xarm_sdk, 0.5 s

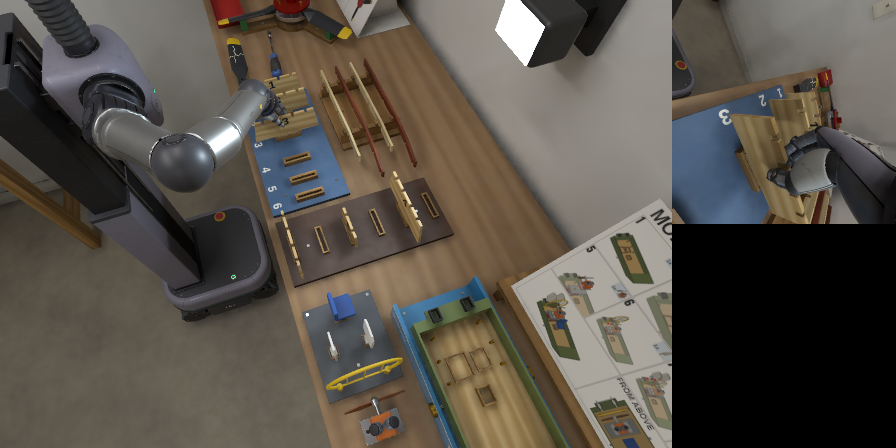R 400 -77 65, 39 -8 -92, -6 99 -12, 4, tips 13 32 104, 18 49 103, 4 48 102, -10 55 102. Base. Camera 333 -822 843, 12 46 -88, 95 -32 -4
arm.set_servo_cartesian([399.7, -76.5, 65.0, -172.7, 22.3, -173.5])
arm.set_gripper_position(38)
arm.move_thumb(13.0, 32.1, 104.4)
arm.move_index(17.7, 49.0, 103.4)
arm.move_middle(3.9, 47.6, 101.6)
arm.move_ring(-10.4, 55.3, 102.3)
base.move(0.0, 0.0, 0.0)

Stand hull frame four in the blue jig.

arm.set_servo_cartesian([416.6, -103.1, 109.8, -172.7, 22.8, -180.6])
arm.set_gripper_position(218)
arm.move_thumb(13.1, 22.2, 104.8)
arm.move_index(17.7, 56.2, 104.3)
arm.move_middle(3.8, 55.7, 104.8)
arm.move_ring(-10.4, 57.0, 102.3)
